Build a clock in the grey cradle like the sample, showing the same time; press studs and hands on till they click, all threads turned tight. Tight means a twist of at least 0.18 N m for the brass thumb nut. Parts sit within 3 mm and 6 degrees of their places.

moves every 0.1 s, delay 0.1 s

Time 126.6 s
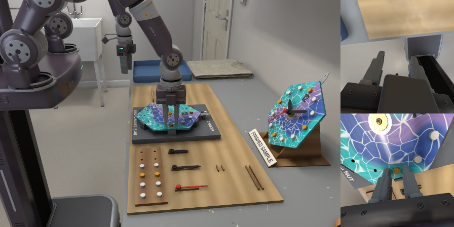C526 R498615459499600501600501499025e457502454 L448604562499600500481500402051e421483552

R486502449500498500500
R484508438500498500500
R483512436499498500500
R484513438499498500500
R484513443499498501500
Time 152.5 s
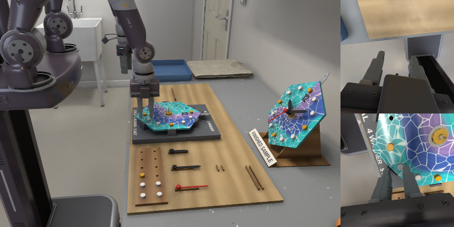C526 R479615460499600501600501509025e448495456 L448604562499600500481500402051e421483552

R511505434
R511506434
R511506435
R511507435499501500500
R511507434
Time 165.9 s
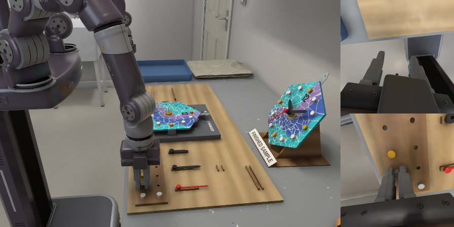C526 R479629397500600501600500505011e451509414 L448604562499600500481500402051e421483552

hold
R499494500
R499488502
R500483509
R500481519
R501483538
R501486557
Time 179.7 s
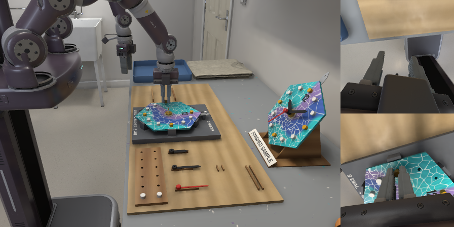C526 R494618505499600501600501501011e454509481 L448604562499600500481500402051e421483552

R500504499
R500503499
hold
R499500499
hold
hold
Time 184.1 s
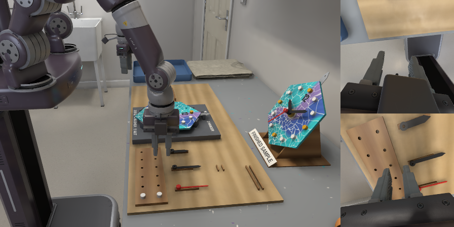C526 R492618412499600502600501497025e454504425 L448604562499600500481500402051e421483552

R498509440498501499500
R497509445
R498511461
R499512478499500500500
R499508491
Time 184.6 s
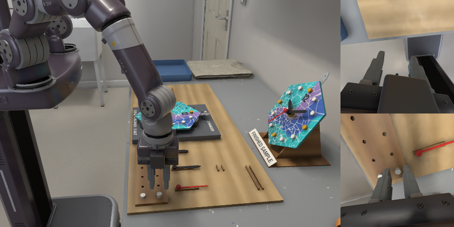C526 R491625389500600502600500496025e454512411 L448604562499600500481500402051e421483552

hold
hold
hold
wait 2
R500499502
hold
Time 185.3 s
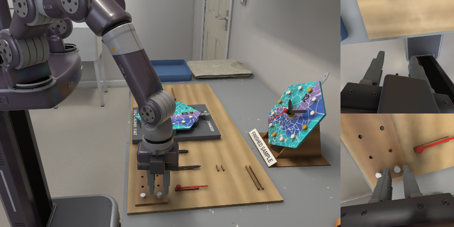C526 R491625388500600501600500496025e454512411 L448604562499600500481500402051e421483552

hold
hold
R499503500
R499506501
R499508501
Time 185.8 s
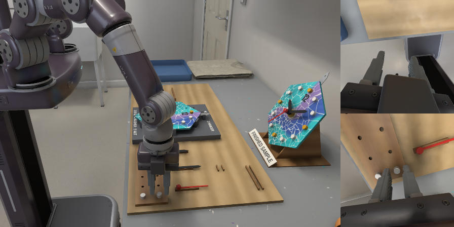C526 R491626389500600501600500496025e455514411 L448604562499600500481500402051e421483552

R499508501500500501500
R499505500
hold
hold
R499498501500500499475
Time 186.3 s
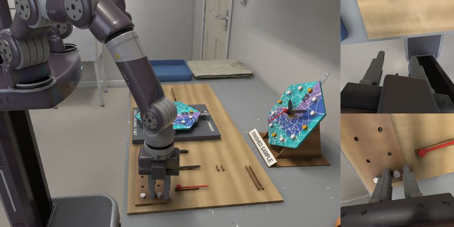C526 R491629389499600501600501497025e456516411 L448604562499600500481500402051e421483552

hold
R499499500
hold
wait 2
R499494501
R499489502
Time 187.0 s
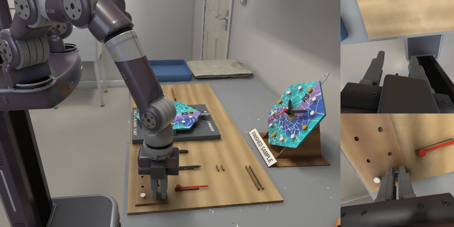C526 R491629389500600501600500497011e455515411 L448604562499600500481500402051e421483552

R500484510
R501482521
R504483540
R507486557
R508488565
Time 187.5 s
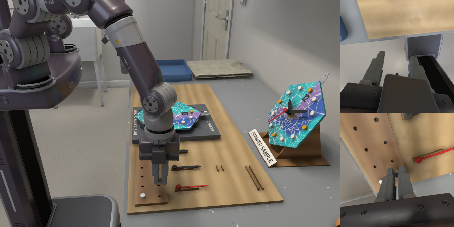C526 R492621400500600500600500497011e455507421 L448604562499600500481500402051e421483552

R507489567
R507489567
R507488567
R507488567
R507488567
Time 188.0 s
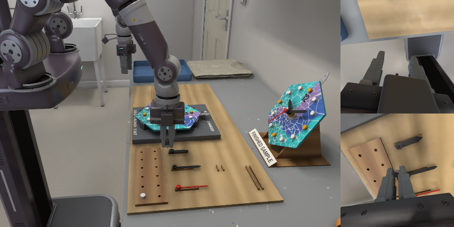C526 R497615438500600500600500497011e456501442 L448604562499600500481500402051e421483552

R507489567
R508488567502500500500
R507489567
R507489567
R507492567
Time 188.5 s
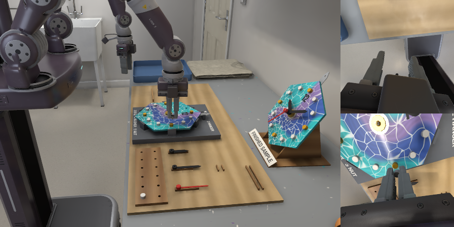C526 R501609472499600500600501497011e455501461 L448604562499600500481500402051e421483552

R508497567
R507505564
R506511558
R504515541
R502515523
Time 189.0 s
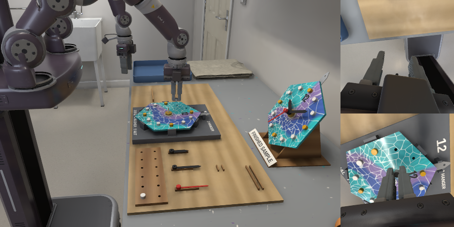C526 R505612500499600500600501497011e458511477 L448604562499600500481500402051e421483552

R500512509
R500508502
hold
hold
hold
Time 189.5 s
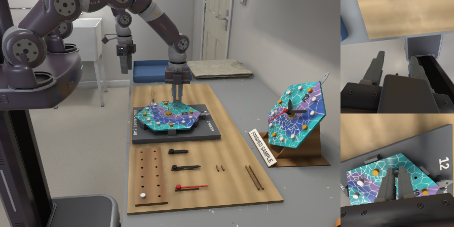C526 R506616504499600501600501497011e459514479 L448604562499600500481500402051e421483552

hold
hold
R499499498
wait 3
R499501499
R499503500
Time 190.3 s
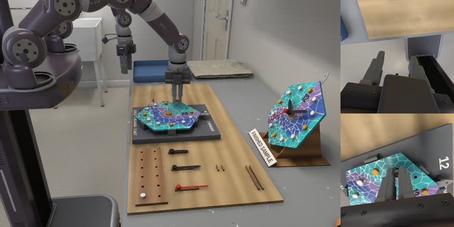C526 R506617504499600501600501497011e459514479 L448604562499600500481500402051e421483552

R499504500
R499504500
R500504499
R500504499
hold
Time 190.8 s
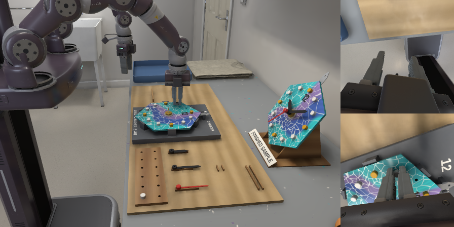C526 R506619504499600501600501497011e459516479 L448604562499600500481500402051e421483552

hold
R499502499
R499504499
R499506499
R499508499
R499510499
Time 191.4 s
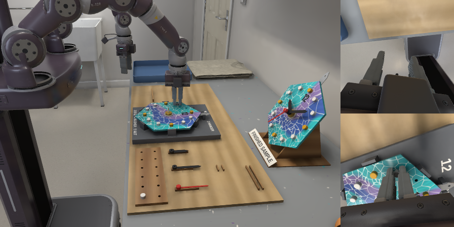C526 R506619504500600501600500497011e460516479 L448604562499600500481500402051e421483552

R499512499
hold
hold
R499508499
R499506499
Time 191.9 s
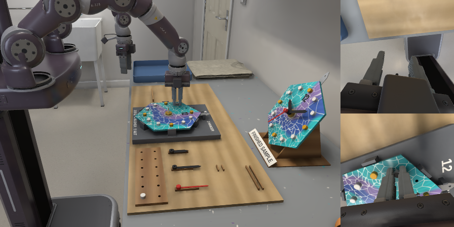C526 R506620504500600501600500497012e460517479 L448604562499600500481500402051e421483552

R499503499
R499501499500500501510
R499500499
hold
R499498499500500499500
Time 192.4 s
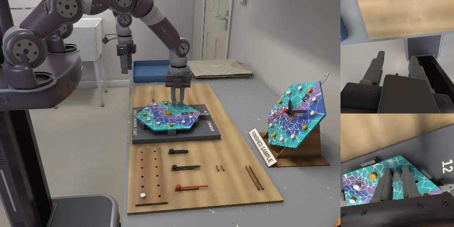C526 R506620504498600501600502497022e460516479 L449604562499600500481500402051e421483552

hold
hold
hold
R499496499
R499491499500500500503
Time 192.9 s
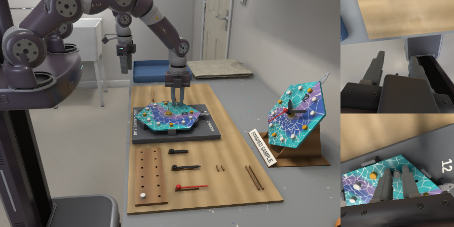C526 R506619504499600501600501497022e459516479 L448604562499600500481500402051e421483552

R498486496
R497484490
R494483473
R491483455
R488487443500501500500
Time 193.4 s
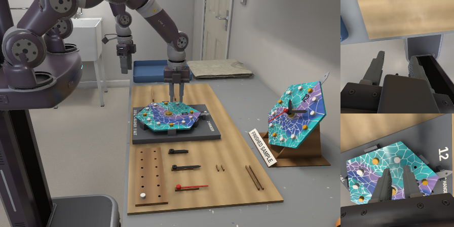C526 R503611491500600501600501496025e457507473 L448604562499600500481500402051e421483552

R486493438
R486499437
R486503436499501501500
R486506437
R486508437
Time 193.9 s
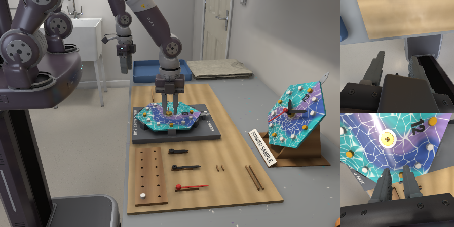C526 R496612459499600502600501495025e454499455 L448604562499600500481500402051e421483552

R486509437499501500500
R486508436
R486508436
R486508437
R486509437
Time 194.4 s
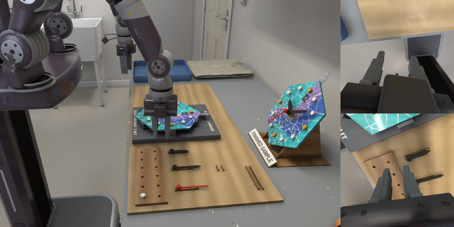C526 R489616427499600502600501494025e453499436 L448604562499600500481500402051e421483552

R486508437499501500500
R486508437
R486508437498501500500
R486509440
R487509445
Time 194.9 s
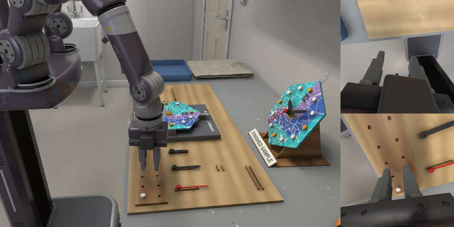C526 R483620399499600502600501493025e450504417 L448604562499600500481500402051e421483552

R491510461
R495511477
R498508491
hold
hold
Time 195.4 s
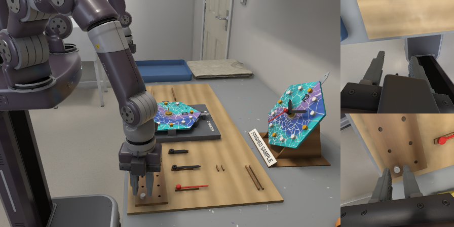C526 R481625387499600501600501493025e449509409 L448604562499600500481500402051e421483552

hold
hold
hold
R499499501
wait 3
R499502501
R499506501
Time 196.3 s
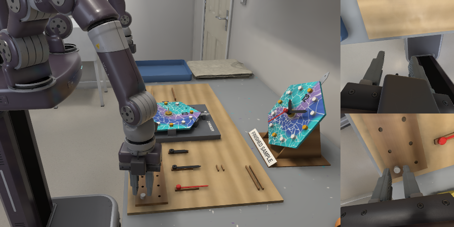C526 R480625387499600500600501493025e450509410 L448604562499600500481500402051e421483552

R499509501
R499509500
R499505500
hold
hold
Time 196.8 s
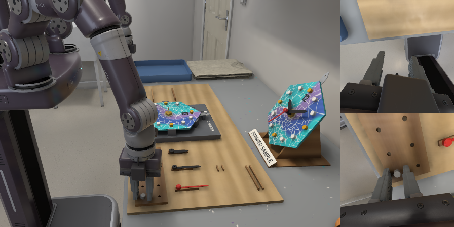C526 R480629387499600501600501493025e451512409 L448604562499600500481500402051e421483552

R499499501500501500475
hold
R499499500500500500500
hold
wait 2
R499494501
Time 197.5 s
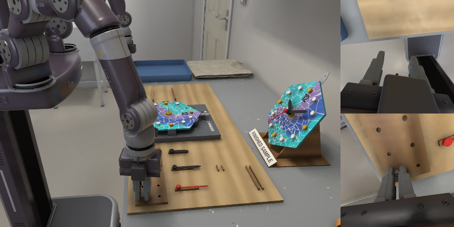C526 R480629387499600501600501492012e451512409 L448604562499600500481500402051e421483552

R500488502
R502484509
R505483519
R510485537
R515488553
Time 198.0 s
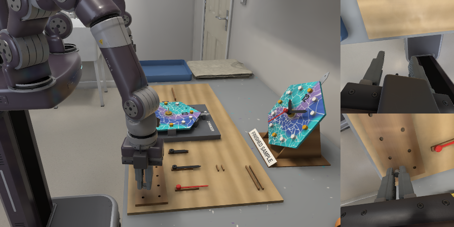C526 R483622395499600500600501492012e450506415 L448604562499600500481500402051e421483552

R518490562
R518490564
R518490564
R518490564
R518490564
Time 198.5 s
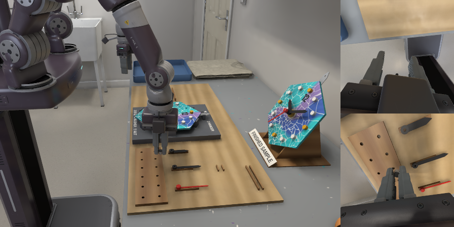C526 R493617427499600499600501492012e455502435 L448604562499600500481500402051e421483552

R518490563
R518491563
R519492564
R519494564
R519496564
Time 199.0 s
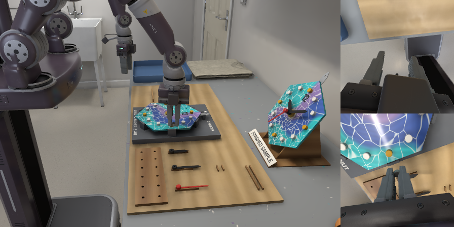C526 R503613460499600499600501492012e458503454 L448604562499600500481500402051e421483552

R519497564502500499500
R519498563
R517499561
R516500556
R511505539
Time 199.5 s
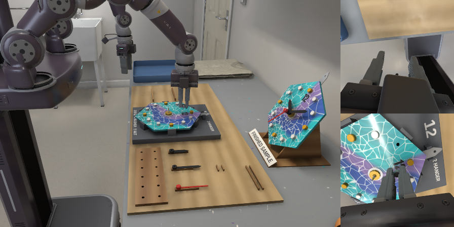C526 R513613491499600500600501492012e461512471 L448604562499600500481500402051e421483552

R506510521
R502510508
R501506502
hold
hold
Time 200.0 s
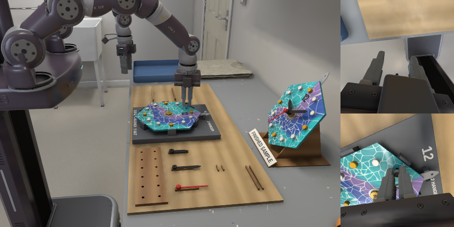C526 R515617497499600501600501492012e463518475 L448604562499600500481500402051e421483552

R499500499
R499500499
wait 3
R499499499
hold
hold
R499502499
R499505500
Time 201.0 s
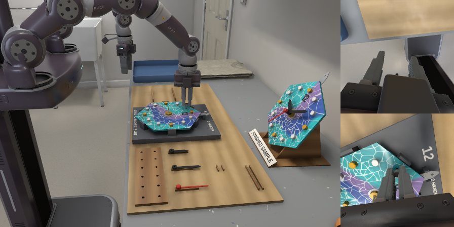C526 R515617497499600501600501492012e463518475 L448604562499600500481500402051e421483552

R499507500
R499505500
R499503499
hold
hold
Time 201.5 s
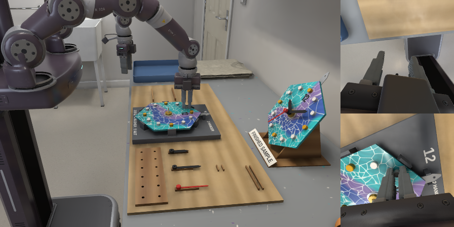C526 R515619497500600501600501492012e464520475 L448604562499600500481500402051e421483552

R499502499
R499504499
R499506499
R499508499
R499510499500499501500
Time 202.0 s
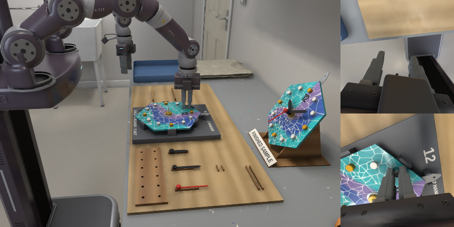C526 R515619497500600501600500492012e464520475 L448604562499600500481500402051e421483552

R499512499
hold
hold
R499508499
R499506499
R499503499
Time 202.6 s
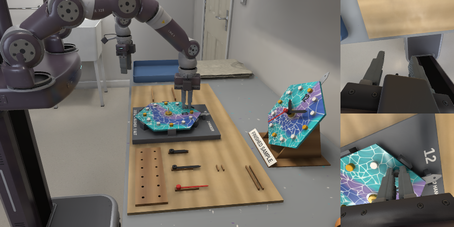C526 R514620497499600501600501493012e464520475 L448604562499600500481500402051e421483552

R499501499500500500510
hold
hold
hold
hold
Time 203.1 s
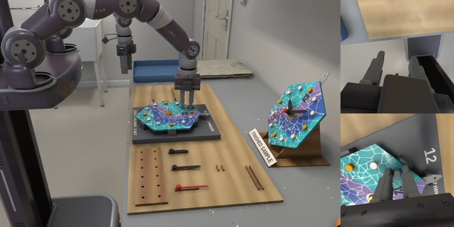C526 R514620497499600501600501493022e464520475 L448604562499600500481500402051e421483552

hold
R499495499
R499491499500501500508
R499488497500502500500
R497488491500505500500
R493490475500514500500
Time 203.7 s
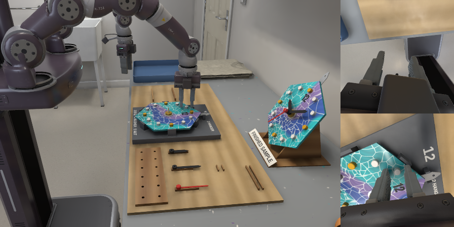C526 R514617496499600501600501491029e463517474 L448604562499600500481500402051e421483552

R489495457500523500500
R486498445500530500500
R485499441500533500500
R485500440500533501500
R484501440499533501500
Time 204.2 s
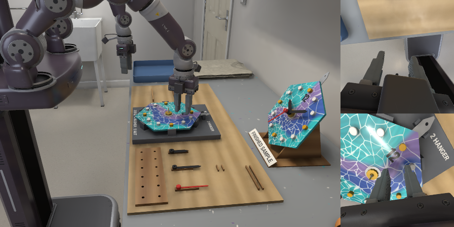C526 R508615469500600502582501442030e460507459 L448604562499600500481500402051e421483552

R484502439499534501500
R484504441499533500500
R486513446499530500500
R488521454499526500500
R491523469499517501500
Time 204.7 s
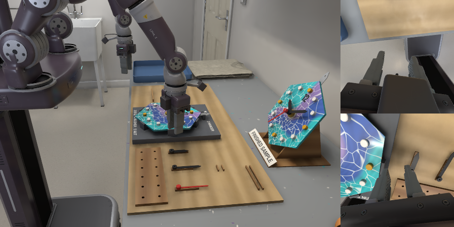C526 R501619443500600501543501410029e459506443 L448604562499600500481500402051e421483552

R495519485499508500500
R498511495499503500500
hold
hold
hold
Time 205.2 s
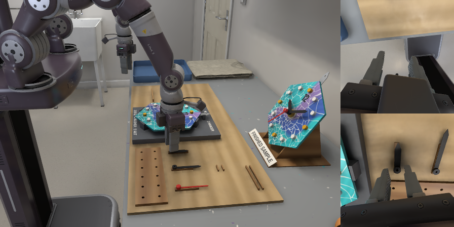C526 R499625437499600501532501405029e461509441 L448604562499600500481500402051e421483552

hold
hold
R500500501
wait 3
R499503500
R499506500
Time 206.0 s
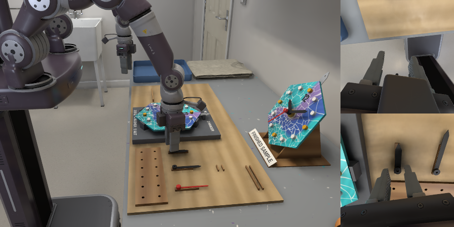C526 R499626438499600500532501405029e461510441 L448604562499600500481500402051e421483552

R499508499
R499508499
hold
hold
R499499500
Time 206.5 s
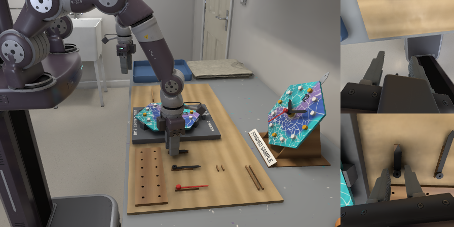C526 R499629437499600500532501405029e462512441 L448604562499600500481500402051e421483552

R499500500500500500470
hold
hold
hold
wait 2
R499494500
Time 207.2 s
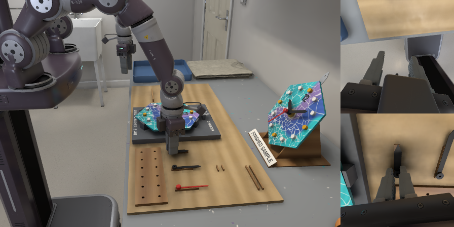C526 R499629437499600500532501405014e463512441 L448604562499600500481500402051e421483552

R499488500
R499480500
R499474503500498500500
R498469516500490500500
R497467533500481500500
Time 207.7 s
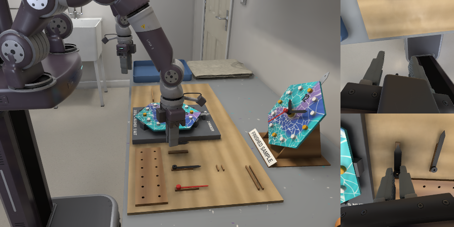C526 R499619440500600500537501407014e458505443 L448604562499600500481500402051e421483552

R497474548500472500500
R496482558501466501500
R495487561501464501500
R496488561501464500500
R495490558501465500500
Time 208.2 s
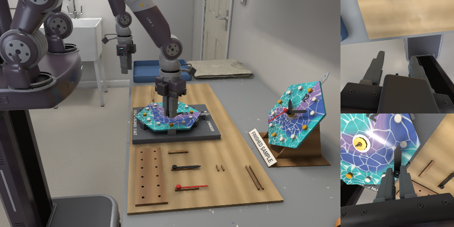C526 R498609468499600500582500442014e453499458 L448604562499600500481500402051e421483552

R496492552501469500500
R497499536501478500500
R498506519501488500500
R499509506
R499506501
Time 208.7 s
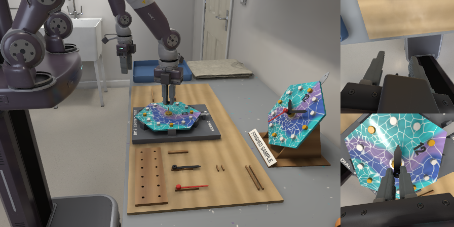C526 R497610484499600500596501472014e453501467 L448604562499600500481500402051e421483552

R499503500
hold
hold
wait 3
R499499498
hold
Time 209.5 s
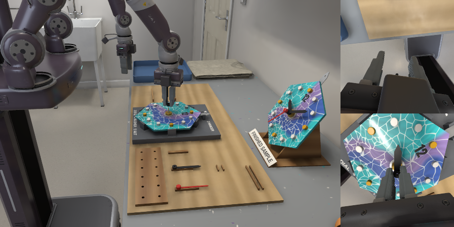C526 R497610484499600500596501472014e453501467 L448604562499600500481500402051e421483552

hold
hold
R499502500
R499505500
R499509500
R499512499
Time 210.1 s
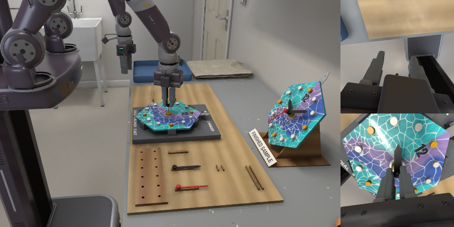C526 R497613484499600500596501472014e454503468 L448604562499600500481500402051e421483552

R499509499
hold
R499500500
R499501500
R499503500
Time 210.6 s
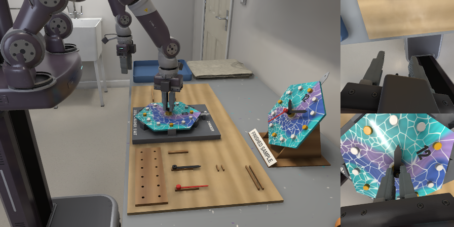C526 R497615484499600500596501472014e455504468 L448604562499600500481500402051e421483552

R499505500
R499506500
hold
hold
R499502500
R499499500
